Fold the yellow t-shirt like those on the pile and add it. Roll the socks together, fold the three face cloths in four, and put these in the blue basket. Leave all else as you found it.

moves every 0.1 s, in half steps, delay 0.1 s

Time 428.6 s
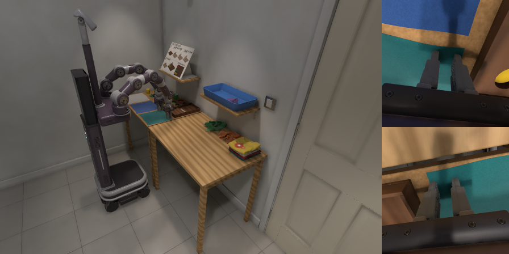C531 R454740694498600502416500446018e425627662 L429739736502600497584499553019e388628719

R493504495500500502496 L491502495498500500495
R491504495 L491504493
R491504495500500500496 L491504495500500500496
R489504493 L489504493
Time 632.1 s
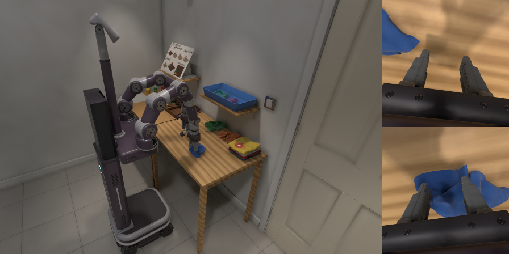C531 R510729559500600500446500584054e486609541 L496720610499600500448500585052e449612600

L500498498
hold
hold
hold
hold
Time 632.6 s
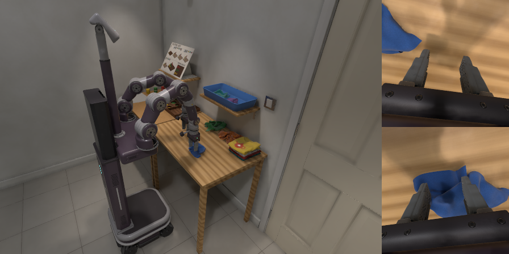C531 R510729559500600500446500584054e485609541 L497720609500600500446500584052e450613599

hold
hold
hold
L500498500
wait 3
R494506499
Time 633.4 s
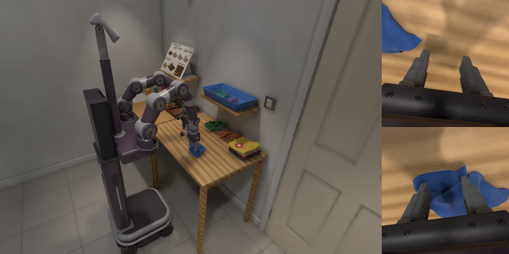C531 R510729559500600500446500584054e485609541 L497720609500600500447500584052e450613599

R492516497
R490530497
R492538497
R494534497500500498500
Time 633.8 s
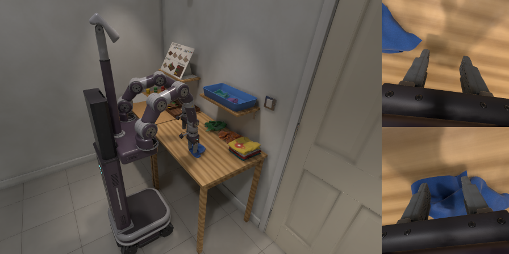C531 R508734558500600500446500584054e487611542 L497720609500600500447500584052e450613599

R498522498
R498510500
hold
hold
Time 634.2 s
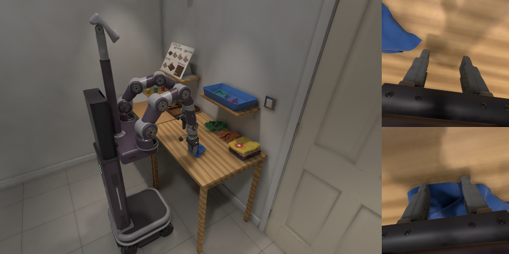C531 R508739558501600500446501584054e488616544 L497720609500600500447500585052e450613599

hold
R498500498
R498502498
R498504500
R498504500
R498504500
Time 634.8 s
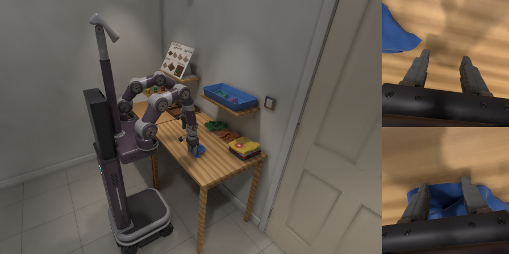C531 R508740558501600500446501584054e489616544 L497720609500600500447500585052e450613599

R498504498500500500497
R498504498
hold
hold
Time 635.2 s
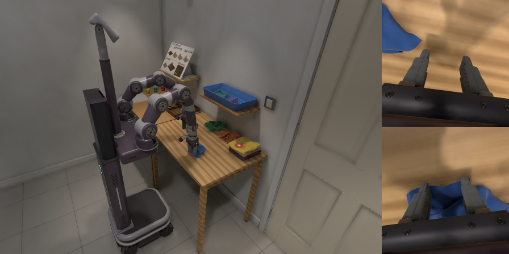C531 R508740558501600500446500584051e489617544 L497720609500600500447500585052e450613599

R498504498500500500497
hold
R498502498500500500497
hold
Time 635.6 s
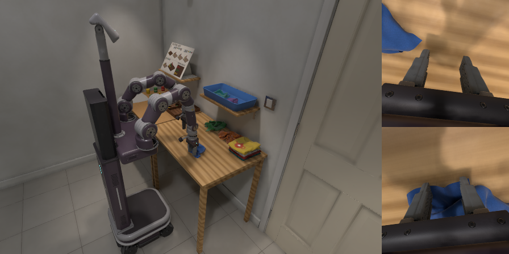C531 R508740558501600500446500584048e489616544 L497720610500600500447500585052e450613599

R498504498498500500497
hold
R498504498500500500496
R498502498
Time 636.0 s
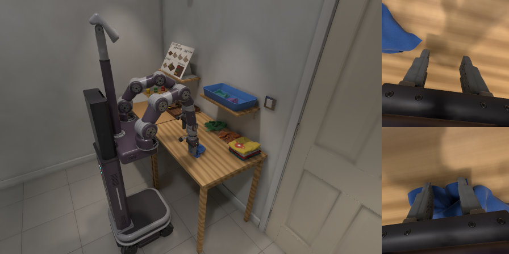C531 R508740558501600500446500584042e489617544 L497720609500600500447500584052e450613599

R498504498500500500496
hold
R498502498498500500497
hold
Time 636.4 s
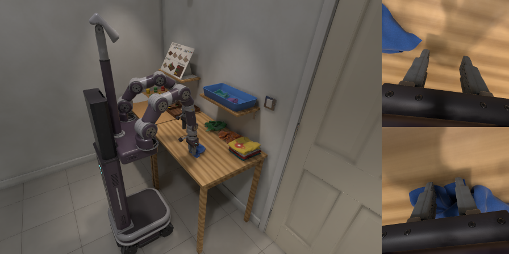C531 R508740558501600501447500585034e489616544 L497720609500600500447500585052e450613599

R498504498
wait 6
R498502498
hold
R498504498
hold
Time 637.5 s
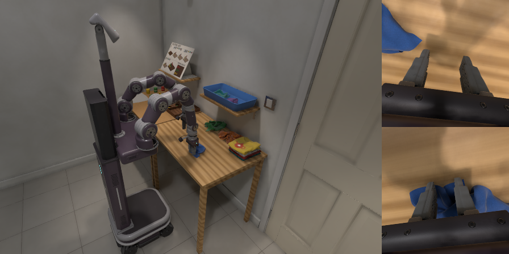C531 R508740558501600500447500585032e489616544 L497720609500600500447500584052e450613599

hold
hold
hold
hold
R498502498
hold
R498504498
hold
hold
hold
hold
hold
R498502498
hold
R498504498
hold
hold
hold
hold
hold
hold
R498502498
hold
R498504498
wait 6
R498502498
hold
R498504498
hold
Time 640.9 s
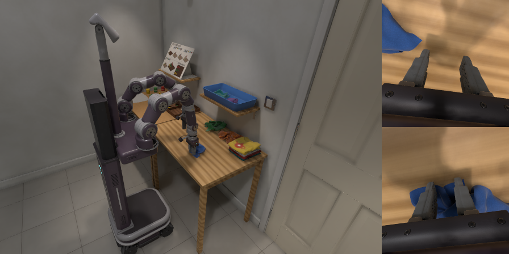C531 R508740558501600500447500585032e489616544 L497720609500600500447500584052e450613599

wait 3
R498504498500500500496
hold
R498502498
hold
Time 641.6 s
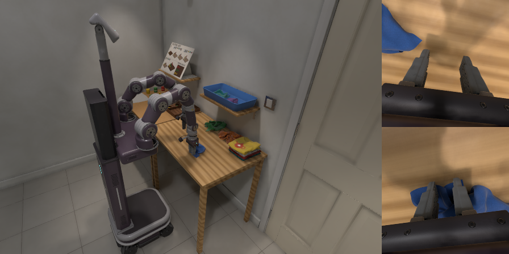C531 R508740558501600500447500585028e489616544 L497720610500600500447500585052e450613599

R498504498500500500496
hold
R498504498500500500496
hold
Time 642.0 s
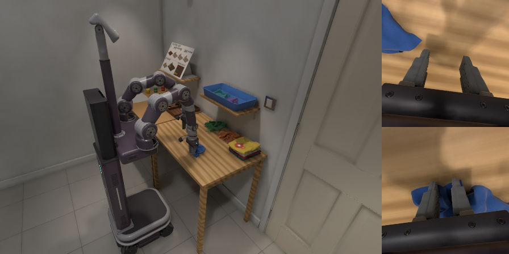C531 R508740558501600501447500585020e489616544 L497720609500600500447500585052e450613599

R498504498498500500497
hold
R498502498
hold
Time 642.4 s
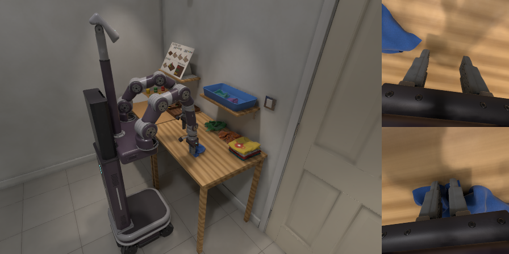C531 R508740558501600500447501585017e489616545 L497720610500600500447500584052e450613599

R498504498
hold
hold
hold
hold
hold
hold
hold
hold
hold
R498502498
hold
R498504498
hold
hold
hold
hold
hold
hold
hold
hold
hold
R498502498
hold
R498504498
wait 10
R498502498
hold
R498504498
hold
hold
hold
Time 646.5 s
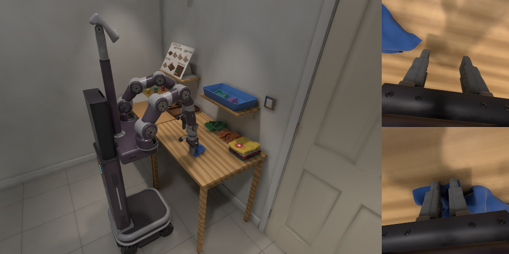C531 R508740558501600500447501585017e489616545 L497720610500600500447500584052e450613599

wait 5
R498502498500500502496
hold
R498504498
hold
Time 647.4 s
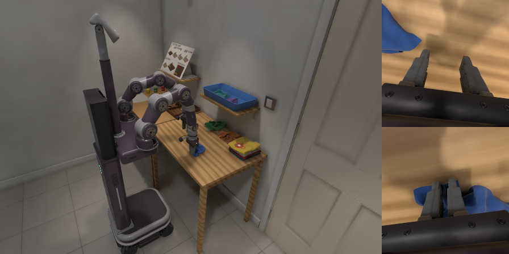C531 R508740558500600500447500585013e489616544 L497720610500600500447500585052e450613599

R498504498500500500496
hold
R498504498500500500495
hold
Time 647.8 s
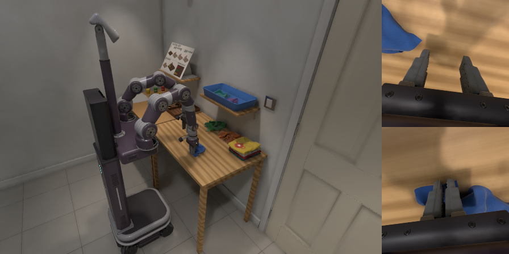C531 R508740558500600501447500585003e489616544 L497720610500600500447500585052e450613599

hold
hold
R498502498
hold
hold
R498504498
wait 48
R498500496498494500500 L507502487500500500497
R499496494498488500500 L516504474
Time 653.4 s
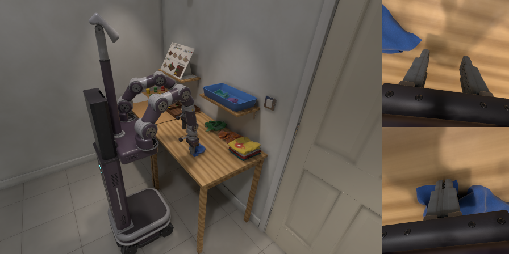C531 R508740558500600501447500585003e489616544 L497720610500600500447500585052e450613599

R503490492498480500500 L530508455
R505484487500472500500 L538512438
R505484487500470500500 L534512442500500500500
R505486487498470500500 L526510457500498500500
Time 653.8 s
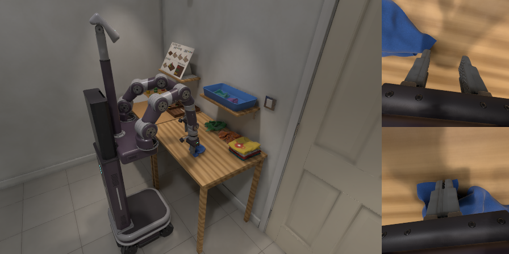C531 R508738556500600500435500576003e489615543 L503722600500600500447500584049e454617594

R505490489498470500500 L516508474
R505492489500470502500 L509506485
R505490489500470502500 L505506489
R503490490500470502500 L505506489
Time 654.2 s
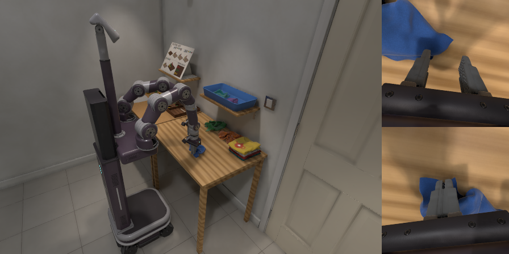C531 R510736554499600500419499559003e490613540 L508724594499600500446499584049e457620590

R503492490500470500500 L505506489
R505494489500470500500 L503506492
R505494489500470502500 L503504494
R503492490500470502500 L503504494
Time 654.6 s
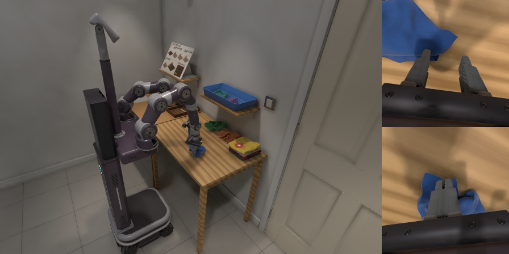C531 R511735552498600500408498539003e490612538 L509726592499600500446500584049e458622589

R503492490500470502500 L501504494
R503494490500470502500 L500504496
R505496489500470500500 L500502496
R505496491498470500500 L500502496
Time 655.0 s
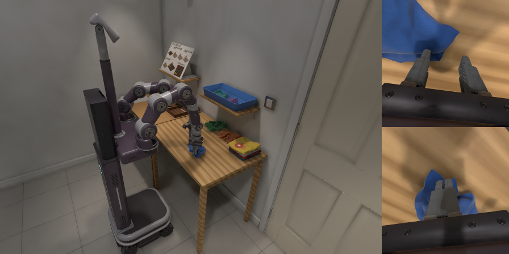C531 R512733549496600500401496517003e491612536 L510727590500600500446500584049e459624589

R503496492498470502500
R503496492500470502500 L500500500
R501498494500476502500
R500498496500486500500
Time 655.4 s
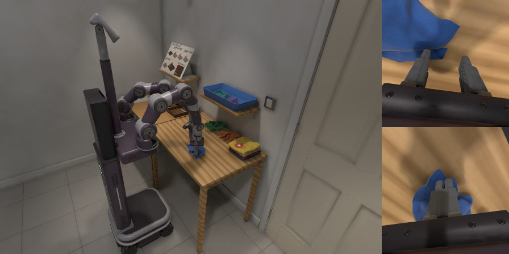C531 R514733547495600499400495493003e492611535 L510728590500600500446500584049e459624588

R500498498500494500500
hold
hold
R498498500504498498500 L493500493
